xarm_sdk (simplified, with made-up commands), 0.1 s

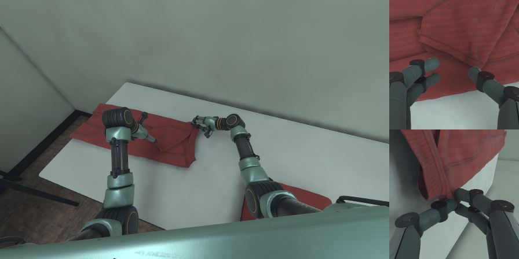R 625 -59 51, 46 71 -53, 21 50 84, 0, tips 0 -4 141, 12 8 145, -12 7 144. L 530 170 97, 25 -17 -95, -57 -82 0, 39, tips 0 28 146, 12 -28 147, -12 -27 146. Base. Head -6 54. Camera 126 -7 710, 58 -6 -81, -10 -100 0
right.set_servo_cartesian([625.0, -58.6, 51.5, 122.4, 4.8, 149.8])
right.set_gripper_position(0)
right.move_thumb(0.0, -4.1, 141.5)
right.move_index(11.5, 8.2, 144.7)
right.move_middle(-11.5, 7.2, 144.4)
left.set_servo_cartesian([530.2, 170.4, 97.1, -179.9, -17.9, -34.4])
left.set_gripper_position(260)
left.move_thumb(0.0, 28.3, 145.6)
left.move_index(11.5, -27.6, 146.8)
left.move_middle(-11.5, -27.1, 146.3)
base.move(0.0, 0.0, 0.0)
head.move(-5.7, 54.4)

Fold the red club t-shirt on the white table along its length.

right.set_servo_cartesian([630.8, -51.1, 50.3, 122.4, 4.8, 148.8])
right.move_thumb(0.0, 16.8, 128.4)
right.move_index(11.5, -10.2, 135.2)
right.move_middle(-11.5, -10.4, 135.0)
left.set_servo_cartesian([530.2, 170.0, 97.2, -179.9, -17.8, -34.5])
left.set_gripper_position(259)
left.move_thumb(0.0, 28.2, 145.6)
left.move_index(11.5, -27.8, 146.9)
left.move_middle(-11.5, -26.9, 146.4)
base.move(-4.9, -14.0, 0.7)
